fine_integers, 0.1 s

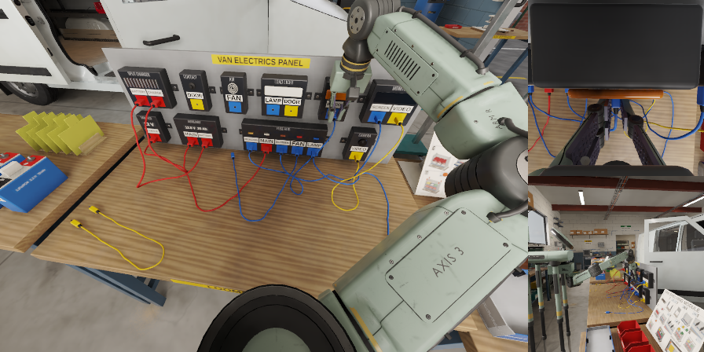R 807 -125 238, 26 0 -97, 0 -100 0, 13. Base. Head 8 46. Camera 235 12 530, 69 10 -72, 15 -99 0
80736,-12516,23841,-31109,-58,-4044,1301,0,0,0,1458,8023

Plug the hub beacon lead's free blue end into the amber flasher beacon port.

81776,-12458,23787,-31092,-58,-4429,42,0,0,0,1460,8022
